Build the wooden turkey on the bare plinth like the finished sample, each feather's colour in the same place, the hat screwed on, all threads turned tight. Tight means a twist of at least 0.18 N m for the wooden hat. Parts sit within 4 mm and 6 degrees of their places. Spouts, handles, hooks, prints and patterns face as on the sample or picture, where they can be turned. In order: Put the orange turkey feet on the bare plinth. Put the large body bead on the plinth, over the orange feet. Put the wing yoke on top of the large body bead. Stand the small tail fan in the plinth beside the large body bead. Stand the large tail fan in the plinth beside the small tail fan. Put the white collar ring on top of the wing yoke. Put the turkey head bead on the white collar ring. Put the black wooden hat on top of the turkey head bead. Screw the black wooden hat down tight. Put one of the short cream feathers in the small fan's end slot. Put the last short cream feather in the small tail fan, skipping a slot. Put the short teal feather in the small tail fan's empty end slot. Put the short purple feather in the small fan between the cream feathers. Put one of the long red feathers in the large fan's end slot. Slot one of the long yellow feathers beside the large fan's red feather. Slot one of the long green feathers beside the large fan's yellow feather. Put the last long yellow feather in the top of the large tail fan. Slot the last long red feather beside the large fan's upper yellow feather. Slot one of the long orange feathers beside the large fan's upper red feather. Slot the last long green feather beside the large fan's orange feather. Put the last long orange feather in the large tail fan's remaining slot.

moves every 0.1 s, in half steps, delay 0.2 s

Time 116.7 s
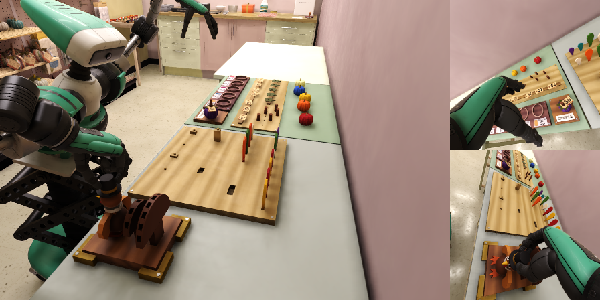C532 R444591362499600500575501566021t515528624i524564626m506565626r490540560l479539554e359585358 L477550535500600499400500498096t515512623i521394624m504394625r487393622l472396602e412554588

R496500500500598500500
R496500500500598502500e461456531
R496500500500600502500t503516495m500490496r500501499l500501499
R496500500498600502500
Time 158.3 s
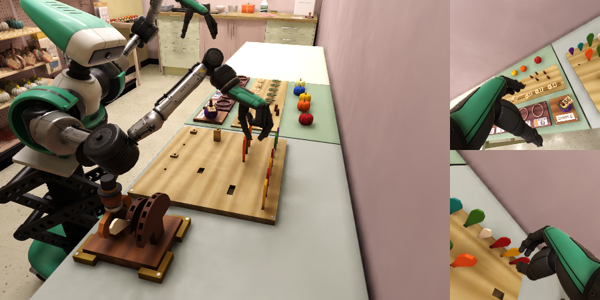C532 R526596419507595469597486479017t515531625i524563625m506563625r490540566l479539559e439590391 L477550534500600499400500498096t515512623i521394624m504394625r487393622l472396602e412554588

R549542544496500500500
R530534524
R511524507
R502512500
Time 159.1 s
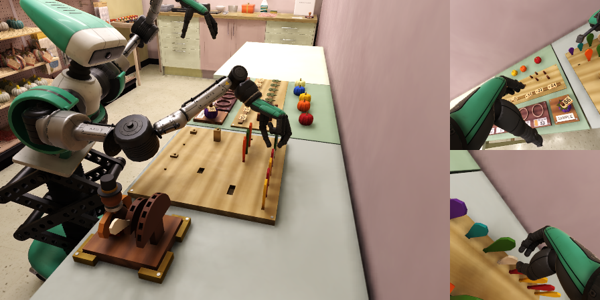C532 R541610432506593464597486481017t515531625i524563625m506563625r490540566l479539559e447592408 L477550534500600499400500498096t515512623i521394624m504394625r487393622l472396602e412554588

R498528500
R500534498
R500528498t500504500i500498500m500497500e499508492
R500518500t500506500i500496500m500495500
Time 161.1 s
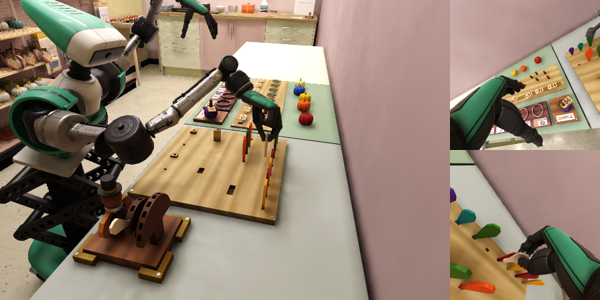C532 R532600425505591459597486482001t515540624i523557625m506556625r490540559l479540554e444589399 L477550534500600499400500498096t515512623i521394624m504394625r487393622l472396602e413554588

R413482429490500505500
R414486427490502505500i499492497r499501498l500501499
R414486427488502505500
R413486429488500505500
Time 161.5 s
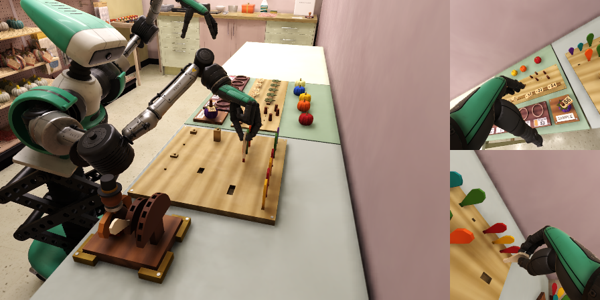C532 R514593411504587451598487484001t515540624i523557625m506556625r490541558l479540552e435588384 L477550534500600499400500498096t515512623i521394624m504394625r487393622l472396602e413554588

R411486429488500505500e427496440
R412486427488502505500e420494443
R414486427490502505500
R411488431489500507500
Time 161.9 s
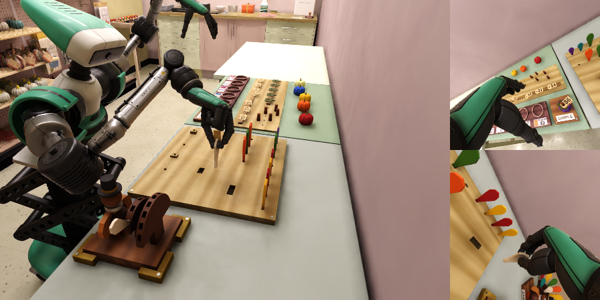C532 R496590395502582443598487485001t515540624i523557625m506556625r490542556l478541551e421589370 L477550534500600499400500498096t515512623i521394624m504394625r487393622l472396602e413554588

R409490435489500507500
R406494442488500505500
R408498452490502503500
R427506464492502503500
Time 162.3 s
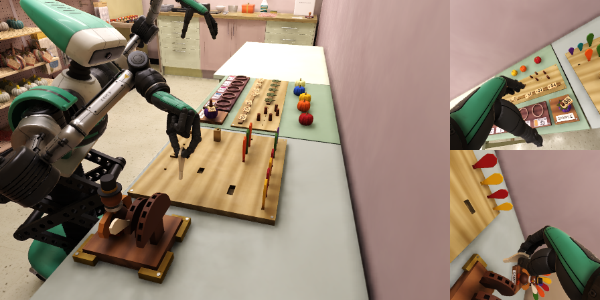C532 R477587380499577437598490486001t515540624i523557625m506556625r490542556l478541551e402589360 L477550534500600499400500498096t515512623i521394624m504394625r487393622l472396602e412554588

R452512474
R477516484498500502500
R493514491t501516494r500501500l500501499
R498508496
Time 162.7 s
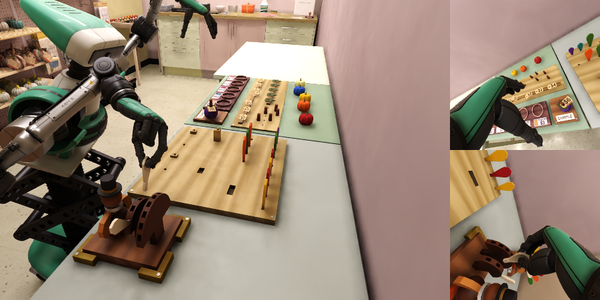C532 R461588372497573432598490486001t515540624i523557625m506556625r490542556l478541551e383589356 L477550534500600499400500498096t515512623i521394624m504394625r487393622l472396602e412554588

R500502498
hold
hold
R498502500502496502500
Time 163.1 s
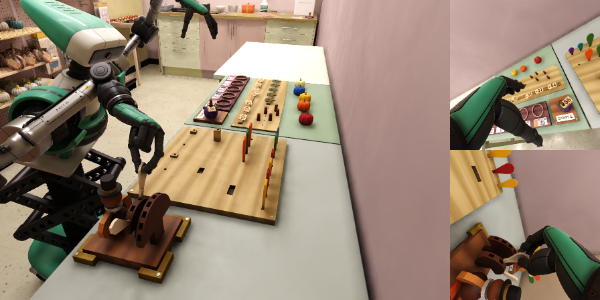C532 R460590371497573432599490486001t515540624i523557625m506556625r490543556l478542550e380589355 L477550534500600499400500498096t515512623i521394624m504394625r487393622l472396602e412554588

R496506498502494502500
R496506498502494502500
R496506498
R498506498500498500500
R500506498
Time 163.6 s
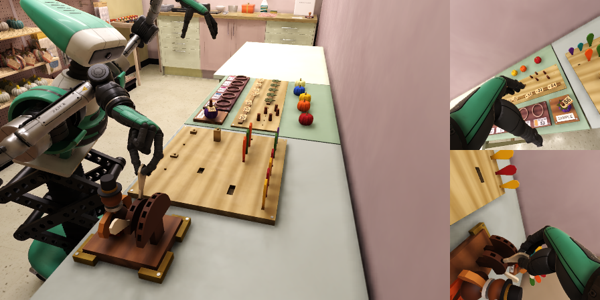C532 R460591370499574432599492489001t515540624i523557625m506556625r490543556l478542550e377589355 L477550534500600499400500498096t515512623i521394624m504394625r487393622l472396602e412554588

hold
hold
hold
R498502498
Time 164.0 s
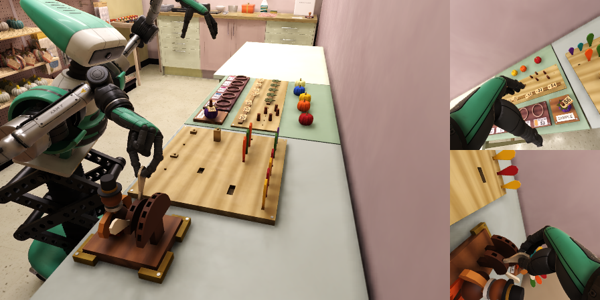C532 R460592370499574432599492490001t515540624i523556625m506556625r490543556l478542550e376589355 L477550534500600499400500498096t515512623i521394624m504394625r487393622l472396602e412554588

R498506496
R498510496
R498512496
R498514494502498498500
R498514494
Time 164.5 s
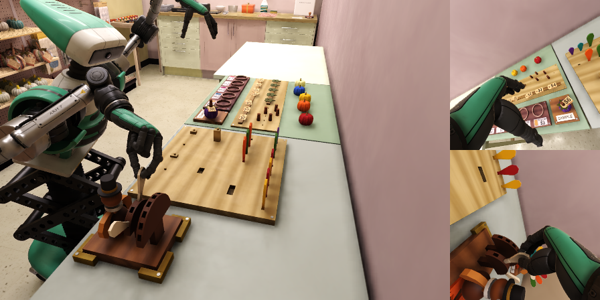C532 R460592370499573432599492490001t514540624i523556625m506556625r490543556l478542550e375589355 L477550535500600499400500498096t515512623i521394624m504394625r487393622l472396602e412554588

R496512494
R498512494500500500500
R498512494
hold
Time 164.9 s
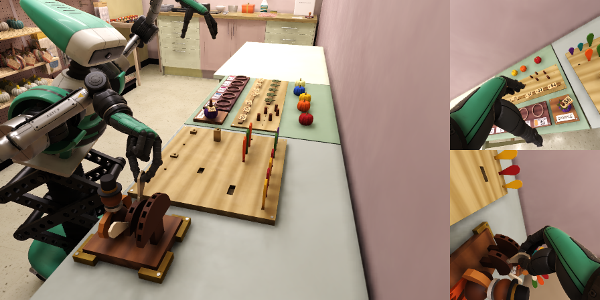C532 R459594369501574433599491491001t514540624i523556625m506556625r490543556l478542550e372589356 L477550535500600499400500498096t515512623i521394624m504394625r487393622l472396602e412554588

hold
hold
R500502494504500498500
R498500494508500499500e492508499
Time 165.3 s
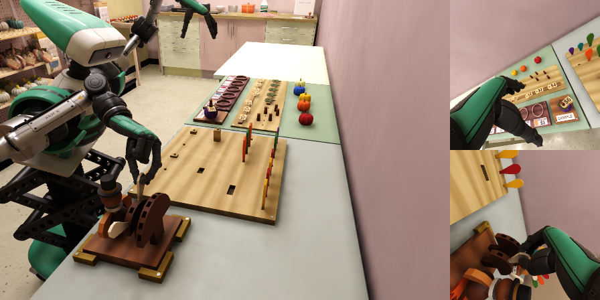C532 R459595369501574432599491491001t514540624i523556625m506556625r490543556l478542550e371589356 L477550535500600499400500498096t515512623i521394624m504394625r487393622l472396602e412554588

R499498492512500497500
R499498492512500497500
R497496492512502497500
R499496492510502497500t502512496i499494498m500493497
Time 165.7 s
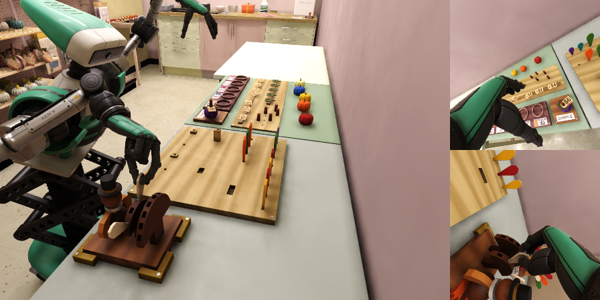C532 R459595368502578437599490490001t514540624i523556625m506556625r490543556l478542550e370590356 L477550534500600499400500498096t515512623i521394624m504394625r487393622l472396602e413554588

R498498496506500496500t501504499i500498499m500498499
R500498498t500499500i500501500m500501500
R500498500502500500500t500499500i500501500m500501500
Rt500498500i500502500m500502500
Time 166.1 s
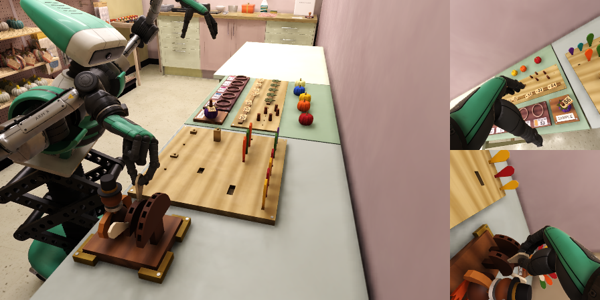C532 R459594367503581442599488489002t514539625i524557625m506556626r490543556l478542550e368590356 L477550534500600499400500498096t515512623i521394624m504394625r487393622l472396602e413554588

Rt500498500i500502500m500502500
R500496500t500494500i500505500m500505500r500499501l500499501
R500484504i500503500m500503500r500497503l501497503
R501474510r500498506l500499504
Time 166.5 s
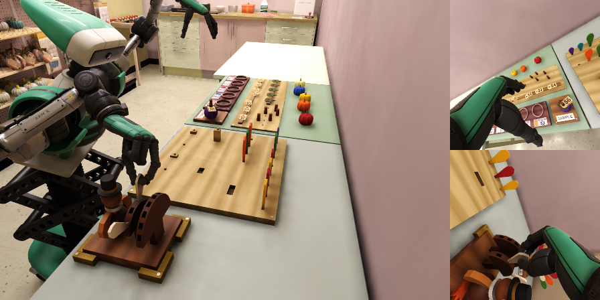C532 R459594367503582442599489489007t514537625i524559625m506559626r490543556l478542550e368590356 L477550534500600499400500498096t515512623i521394624m504394625r487393622l472396602e413554588

R503466514r500500505l501499506
R503464512t501500500r500500504l501499505
R501476508t501500500l501499504
Rr500500502
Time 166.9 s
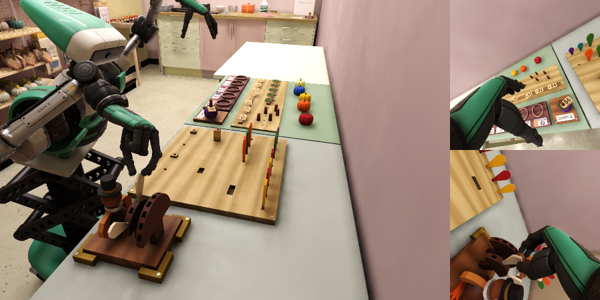C532 R459589369503582442599489489015t514532625i524562625m506561626r490541562l478540556e372590356 L477550534500600499400500498096t515512623i521394624m504394625r487393622l472396602e413554588

R500498500r500500502l500500502
Rr500500502
Rr500500502 B500501500
B500509500
B500524500
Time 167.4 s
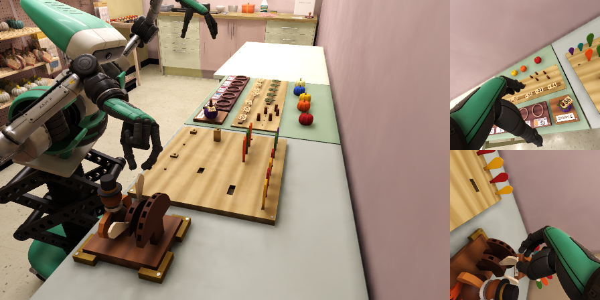C532 R460587370503582442599489489015t515532625i524562625m506561626r490540565l478539560e375590355 L477550534500600499400500498096t515512623i521394624m504394625r487393622l472396602e413554588

B500539500
B500547500
B500545500
B500535499
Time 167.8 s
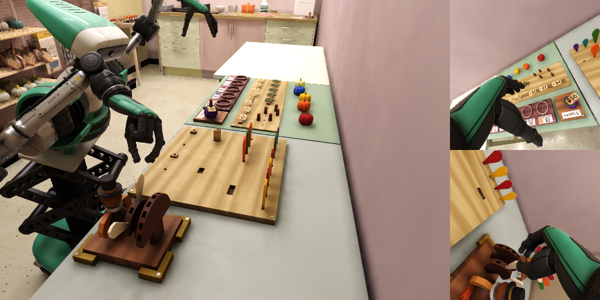C532 R459587381503582442599489489015t515532625i524562625m506561626r490540566l478539560e375590364 L477550545500600500400500498096t515512623i521394624m504394625r487393622l472396602e412554597

B500519499
hold
hold
hold
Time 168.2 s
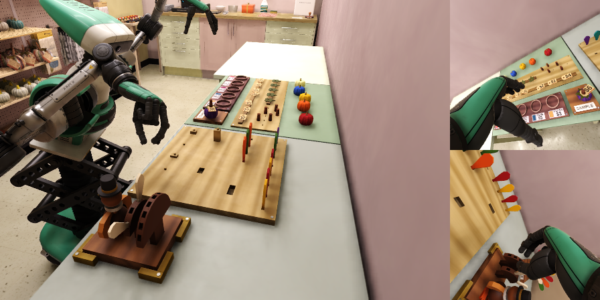C532 R459586395503581442599488489015t515532625i524562625m506561626r490540566l478539560e375590380 L477550560500600499400500499096t515512623i521394624m504394625r487393622l472396602e412554613

hold
hold
hold
hold
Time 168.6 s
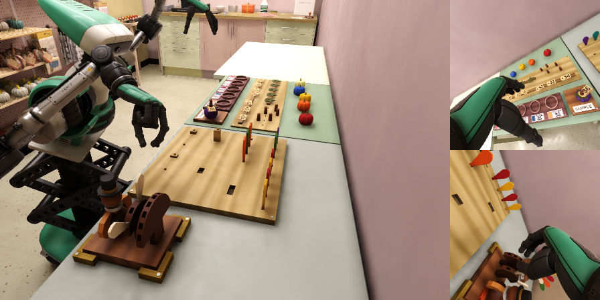C532 R459587393503582442599489489015t515532625i524562625m506561626r490540566l478539560e374590379 L477550558500600499400500499096t515512623i521394624m504394625r487393622l472396602e412554612

hold
hold
R504500502
R529504512502500500500t500499500i500501500m500501500
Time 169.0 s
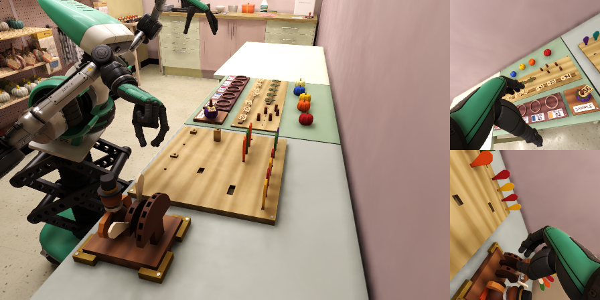C532 R459587393503582442599489489015t515532625i524562625m506561626r490540566l478539560e374590379 L477550558500600499400500499096t515512623i521394624m504394625r487393622l472396602e412554612

R558510523504502498500
R584516533504502498500
R595518540504502498500
R599520546506502498500
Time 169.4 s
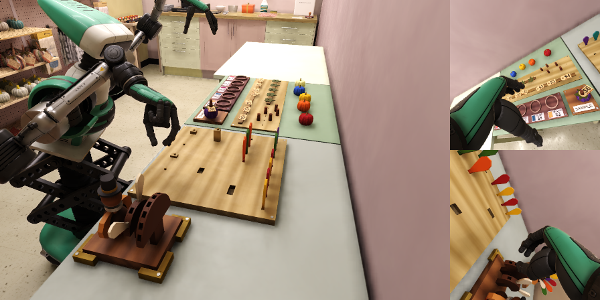C532 R467588397503583444599488488016t515531625i524563625m506562626r490540566l478539560e381589379 L477550558500600499400500499096t515512623i521394624m504394625r487393622l472396602e412554612

R596520554506502496500
R592520560506502496500e591504535
R589520563506502496500e585500541
R589516563504502496500e584502549
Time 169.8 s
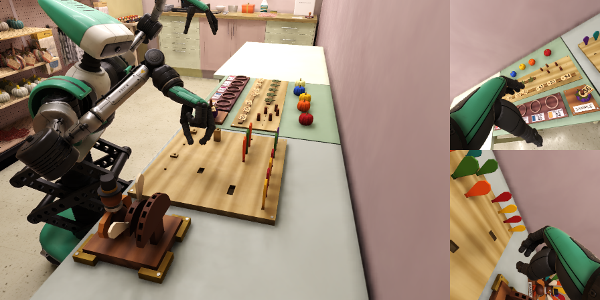C532 R488593407502585448598488486017t515531625i524563625m506562626r490540566l478539560e403590384 L477550558500600499400500499096t515512623i521394624m504394625r487393622l472396602e412554612

R589514565506502496500e580500555
R587512567506502496500
R587508569506502494500
R587506571506502494500
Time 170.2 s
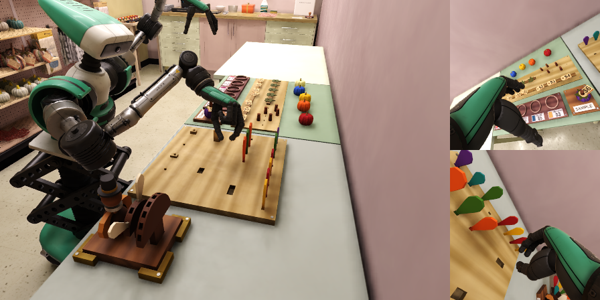C532 R507597421502588452598488483017t515531625i524563625m506562626r490540566l478539560e422590395 L477550558500600499400500499096t515512623i521394624m504394625r487393622l472396602e412554612

R585502571506502496500
R584496573506500496500
R582498573508500495500
R578510573508502495500e541484590
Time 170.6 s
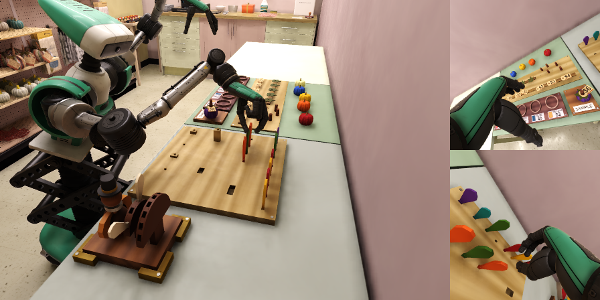C532 R525599437503590456597488480017t515531625i524563625m506562626r490540566l478539560e437589411 L477550558500600499400500499096t515512623i521394624m504394625r487393622l472396602e412554612

R573526566508502495500e533490587
R562536555506502494500e524500576
R547542542506502496500e515506559
R526536524
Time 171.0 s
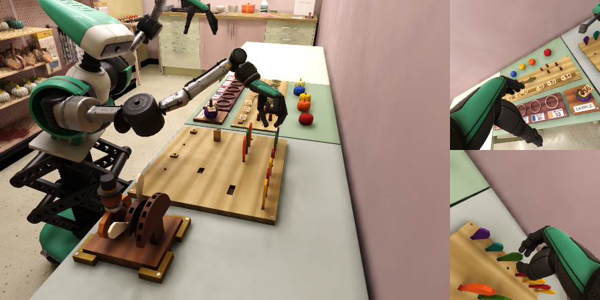C532 R542603452504592461597487478017t515531625i524563625m506562626r490540566l478539560e446586431 L477550558500600499400500499096t515512623i521394624m504394625r487393622l472396602e412554612

R511522509
R504508500
R500502498
R498500498500500498500
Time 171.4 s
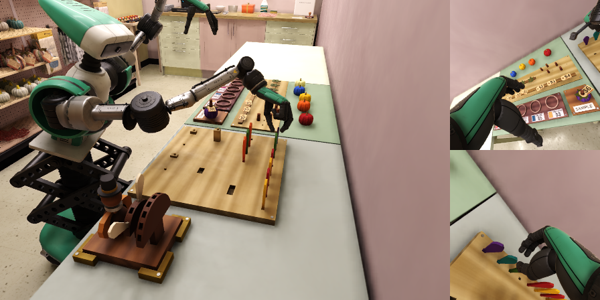C532 R547610456504593463596487477017t515531625i524563625m506562626r490540566l478539560e448588440 L477550558500600499400500499096t515512623i521394624m504394625r487393622l472396602e412554612

hold
hold
R500512500
R500526500500498500500
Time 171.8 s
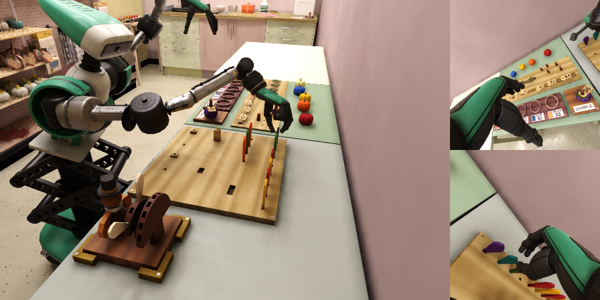C532 R547610456505593463596486477017t515531625i524563625m506562626r490540566l478539560e448588439 L477550558500600499400500499096t515512623i521394624m504394625r487393622l472396602e412554612

R500532500
R498530500t500504500i500498500m500496500
R498520500t500506500i500496500m500494500
R500508500t500506500i500496500
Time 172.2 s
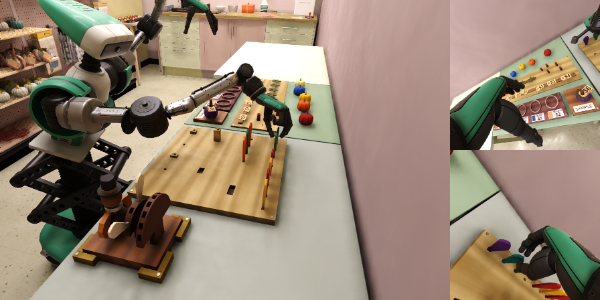C532 R547615456505593463596486478016t515531625i524563625m506562626r490540566l478539560e448591438 L477550558500600499400500499096t515512623i521394624m504394625r487393622l472396602e412554612

Rt500506499i500495500m500494499
Rt500505500i500495500m500494500
Rt500500499i500495500m500499500
Rt500501499i500498500m500499499
